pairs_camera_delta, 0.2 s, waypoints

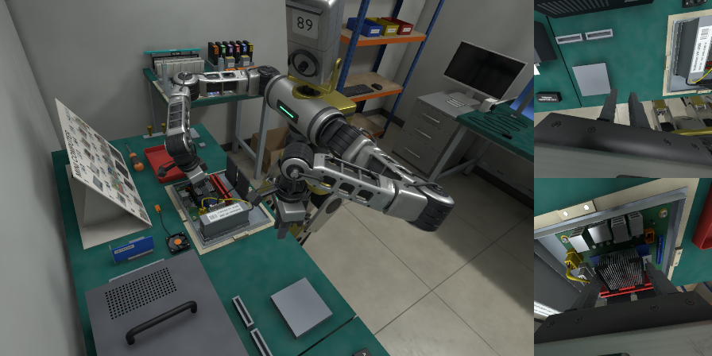R -219 33 1017, 18 61 77, -53 -61 60, 76. L 32 124 727, -13 75 65, -21 -66 72, 21. Base. Camera 777, 13 -75 -64

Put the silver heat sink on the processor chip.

R: position x=+3 y=-18 z=-15 | L: position x=+0 y=+0 z=+0 | base forward=+0 left=+0 turn_left=+0.0
